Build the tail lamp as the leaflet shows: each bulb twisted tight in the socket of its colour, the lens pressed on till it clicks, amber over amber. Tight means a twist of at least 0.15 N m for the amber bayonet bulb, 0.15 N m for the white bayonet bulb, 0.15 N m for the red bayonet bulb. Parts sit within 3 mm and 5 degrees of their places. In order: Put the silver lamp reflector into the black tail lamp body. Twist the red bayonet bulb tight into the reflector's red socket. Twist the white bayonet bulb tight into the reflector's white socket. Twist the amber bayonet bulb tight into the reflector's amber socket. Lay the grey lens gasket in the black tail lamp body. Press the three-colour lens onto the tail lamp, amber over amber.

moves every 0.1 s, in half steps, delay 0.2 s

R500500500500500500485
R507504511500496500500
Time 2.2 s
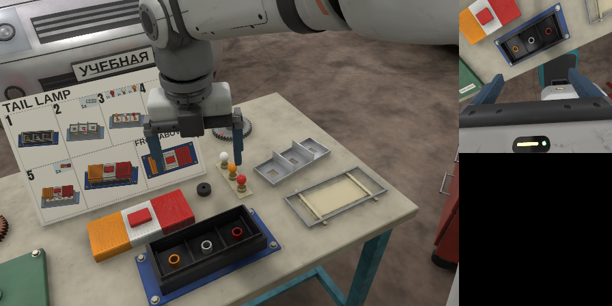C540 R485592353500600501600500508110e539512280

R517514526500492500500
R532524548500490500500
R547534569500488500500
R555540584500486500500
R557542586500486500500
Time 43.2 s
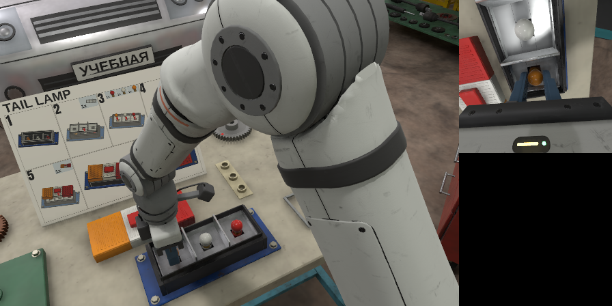C540 R464650351500600500527500404025e510525305

R500500500500510500500
hold
R500500500500504500500
hold
hold
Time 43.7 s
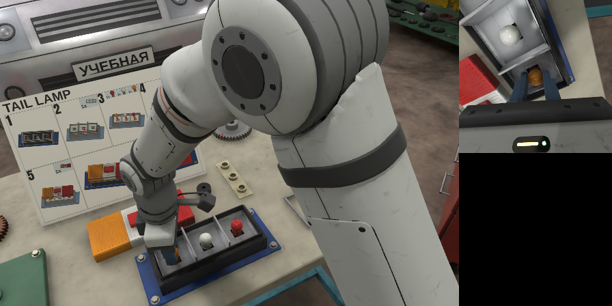C540 R464650351500600500506500400024e511525305

R500500500500500500514
R500500500500500500513
hold
hold
hold
hold
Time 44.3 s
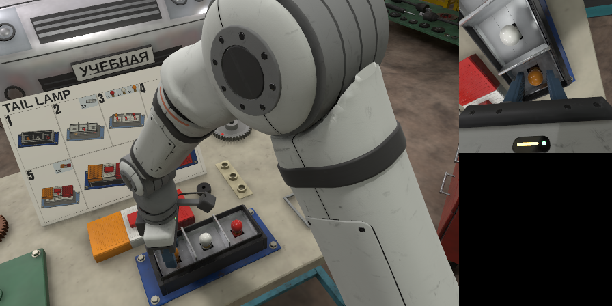C540 R464650351500600500506500400037e510525305

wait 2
R502478502
R506454503
R524432511
R545426519500500500540
R566438530500496500540
R581460538500492500540
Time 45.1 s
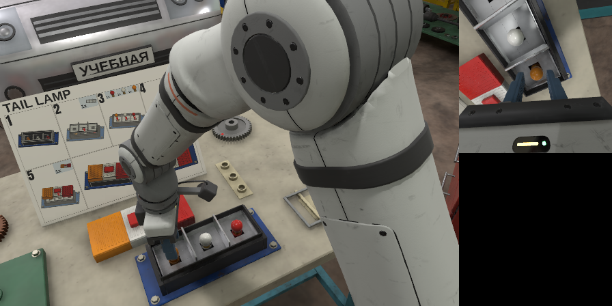C540 R466641352500600500505500400037e515522302

R590482541500490500540
R594494543500490500540
R594500543500488500540
R594502545500488498539
R594502545500488498500
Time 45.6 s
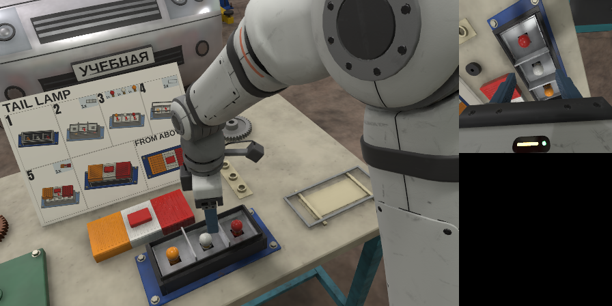C540 R488632362499600500512500401071e528517299

R594500545500488500500
R594500543502488500500
R594500543502488498500
R592500543500490498500
R594502545500490498500
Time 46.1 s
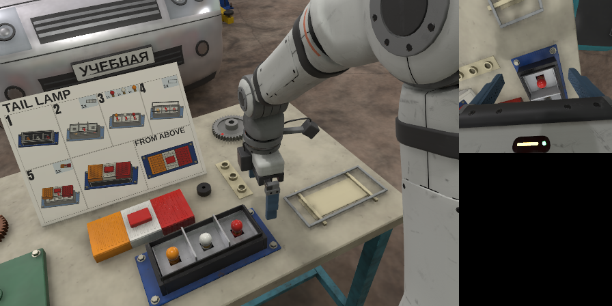C540 R513632374499600500523500403110e537517303

R594506545502488500500
R592514543500488500500
R581534540500488498500
R571558534500488498500
R549574522502490500500
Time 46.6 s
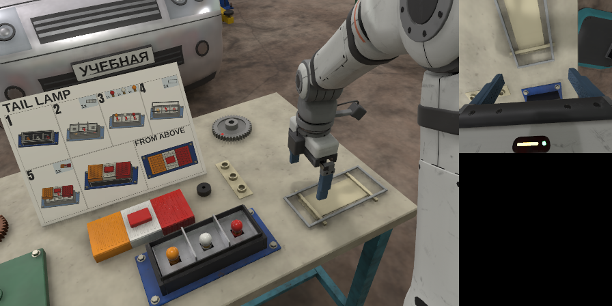C540 R538633386499600500533500406110e544520311

R530578512502490500500
R513562505502490498500
R502540502500494498500
R498516500500496500500
R500504500
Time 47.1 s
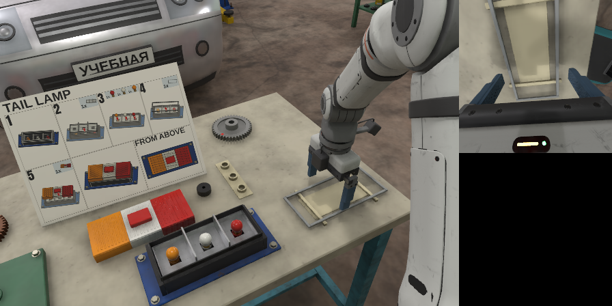C540 R550651391500600500543500410110e549527324

hold
hold
R492514501
R486528502
R488530503
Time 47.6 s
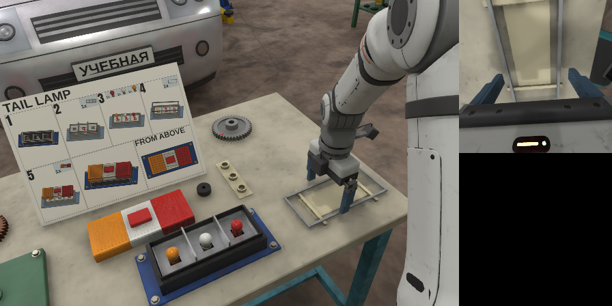C540 R550653391500600500544500410110e549528326

R496518500500498500500
R500508500
hold
hold
R500498500500500500489
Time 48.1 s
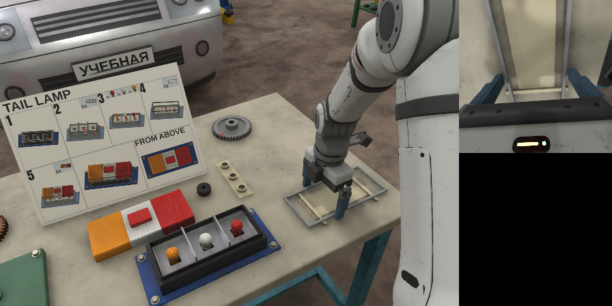C540 R548658391500600500545500411110e548531329

hold
hold
hold
hold
hold
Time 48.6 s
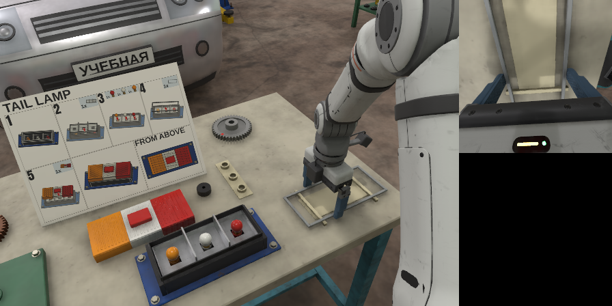C540 R548658392500600500545500411104e548531329

R500500500500500500494
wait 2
R500478500
R500454498
R493426495
R481410490
R459412481
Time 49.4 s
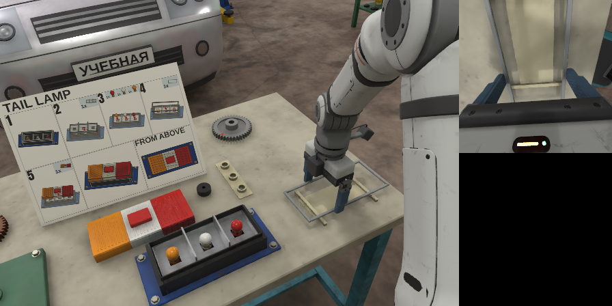C540 R548652391500600500545500411103e548529327

R438428469
R421454461
R412476456500500500500
R408492455
R406498455
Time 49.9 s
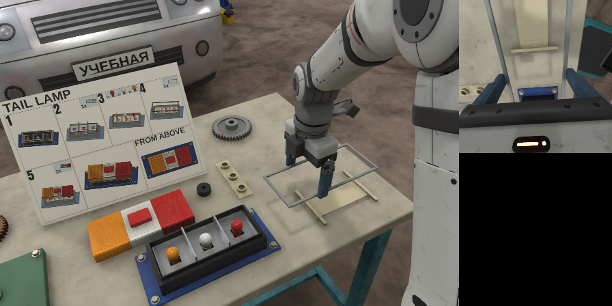C540 R533634384500600500545500411103e543520311

R404500455
R406500455
R406500455
R406500453
R406500453
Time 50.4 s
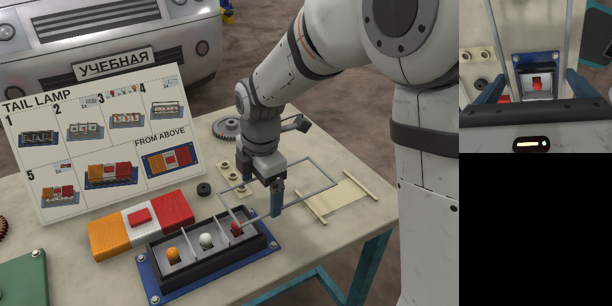C540 R508633372500600500545500411103e535518304

R406502455500502500500
R406508457
R408518457
R423536463
R442552473
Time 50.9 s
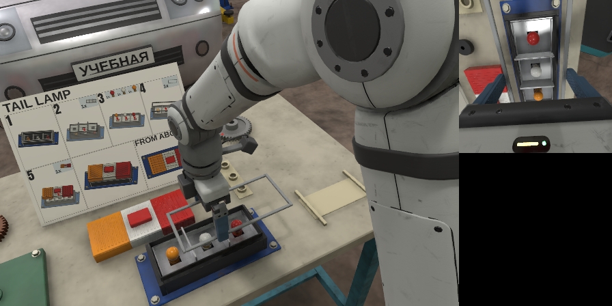C540 R482634360501600501544500410103e526518300

R466548486
R487534494
R498516498
hold
hold
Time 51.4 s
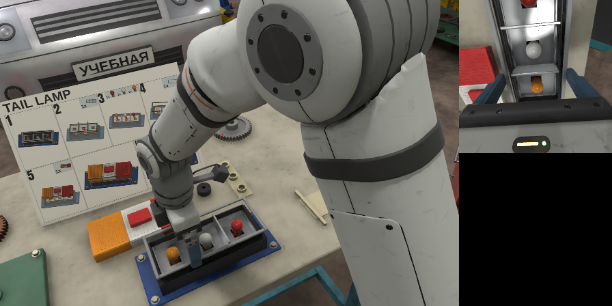C540 R471645355500600500544500410103e516522304

hold
R500502500498500498500
R498504500496500497500
R498506502495500495500
R500506502495500493500
R502504498495500495500
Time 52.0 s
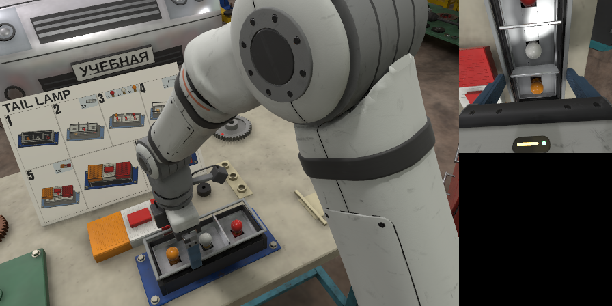C540 R471646355502600498544498410103e515523305

R504502498
R506500497
R504502500504500503500
R504504500507500507500
R504504500505500507500
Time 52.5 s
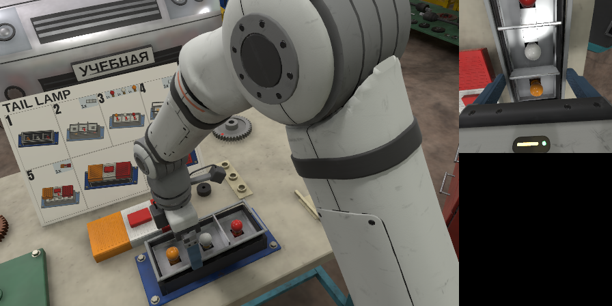C540 R472647355504600496544495410103e514524307

R504506500502500504500
R502506500
R502510500
R500512502
R500508502
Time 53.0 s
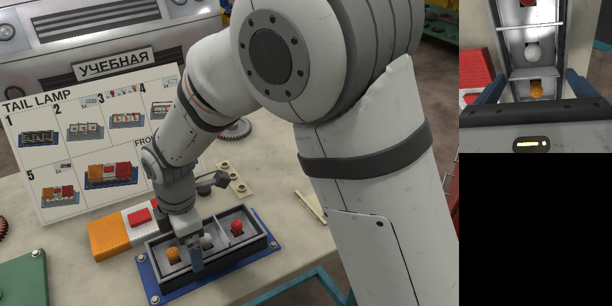C540 R472648355500600500545500410103e515523306

hold
R500502500
hold
hold
R500500500500500498514
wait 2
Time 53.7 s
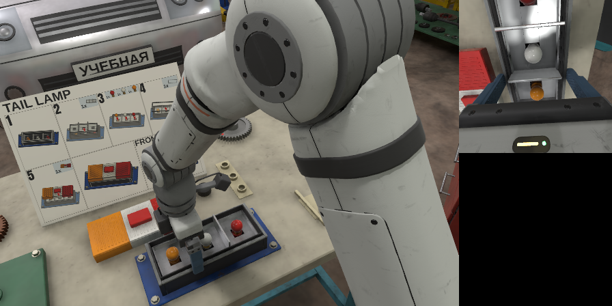C540 R472650355499600500544500410103e514524307

hold
R500500500
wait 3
R498478500
R496456502
R489444509
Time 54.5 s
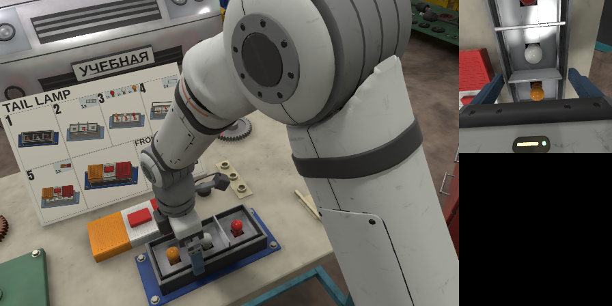C540 R471650355500600500544499410110e514524307

R480442517500498500460
R469450524500488500460
R461458529500474500460
R454472536500456500465
R451484540500438502500
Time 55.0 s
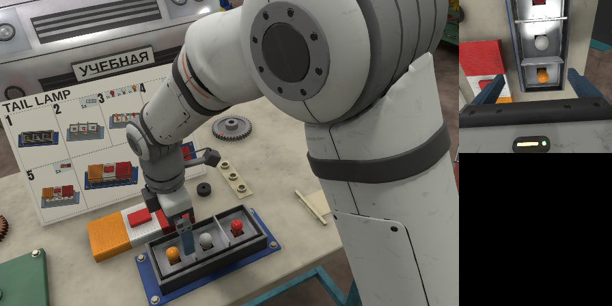C540 R467636358500600500548500412103e517522303

R449492543500426502500
R447498541500422500500
R447506541500420500500
R449514541500418502500
R454526538500418502500
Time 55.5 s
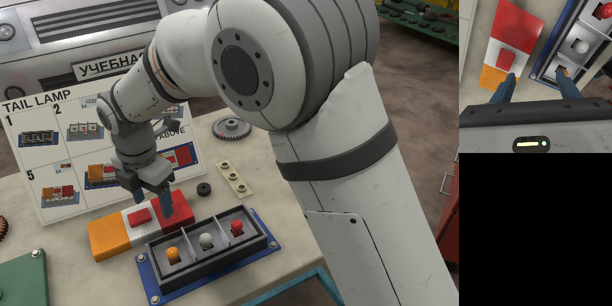C540 R454632369500600500588500452068e509528310

R458538533500420500500
R467548524500428500500
R478554517500442502500
R489546509500460502500
R495534505500476502500
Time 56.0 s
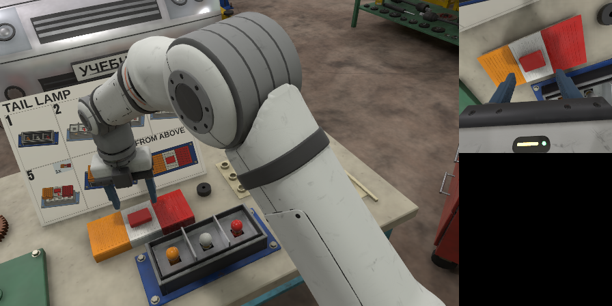C540 R442640378501600500597499523068e499538319

R498518500500488500500
hold
hold
hold
hold
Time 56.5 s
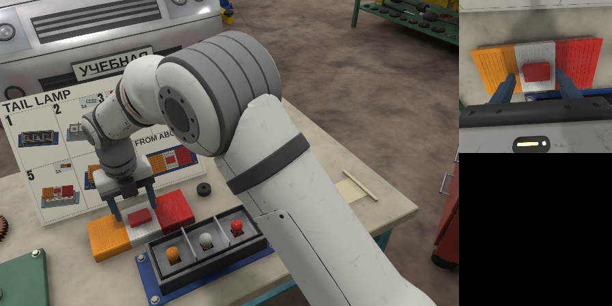C540 R440648379500600500590500544068e496543322

R504514500
R506528499
R504528500
R502518500
hold
hold
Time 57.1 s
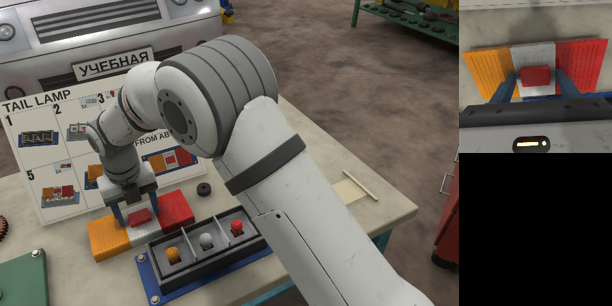C540 R441653379500600500590500543068e496544323

R500498500502498500476
hold
R500500498500500500500
hold
R500500500
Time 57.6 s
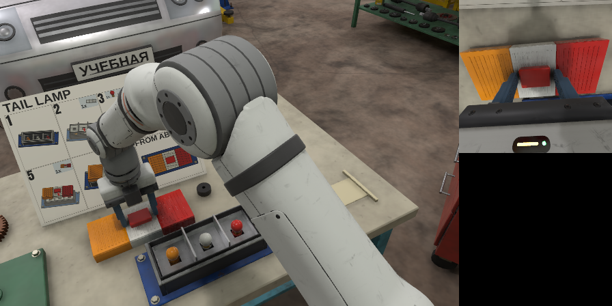C540 R441653379500600500590500544057e495544323

hold
hold
R500500500500500500492
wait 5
R500478500
R500454500
R506428497
R511414493
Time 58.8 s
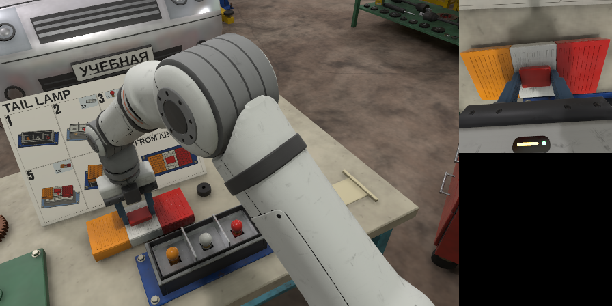C540 R441650379500600500590500544050e496543322

R527414487
R544424479
R561446470
R574464463
R580482460
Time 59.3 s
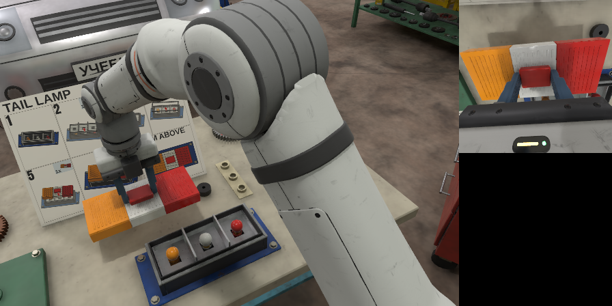C540 R448630376500600500590500544050e504533315

R581492458
R581504458
R582512460
R572530463
R559544469
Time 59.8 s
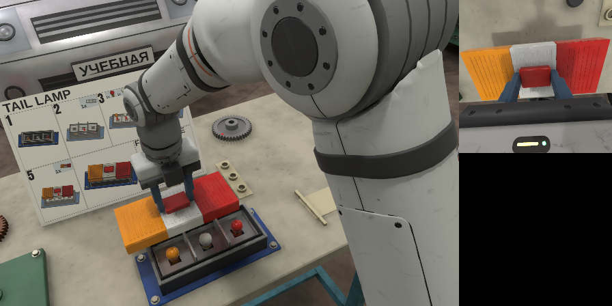C540 R470628365500600500590500544050e519521304

R536544481
R515530494500500500500
R504516500
hold
hold
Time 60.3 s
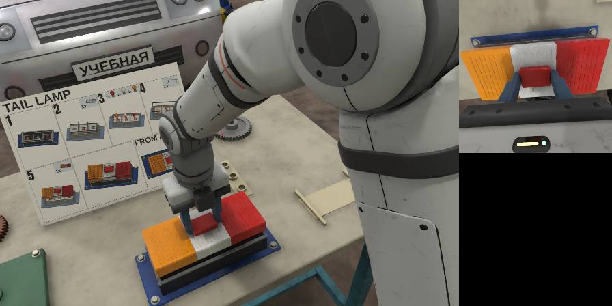C540 R481637359500600500590500544050e523519302

hold
R498500500498500498500
R496500500496500497500
R494502501495500495500
R494502503495500493500
R500502500495500495500
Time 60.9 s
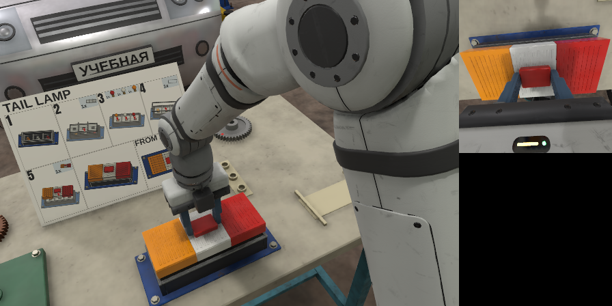C540 R480638359501600499590499544050e522520303

R506502499
R508500497500500502500
R504502498505500505500
R504504498507500505500
R504504498507500505500
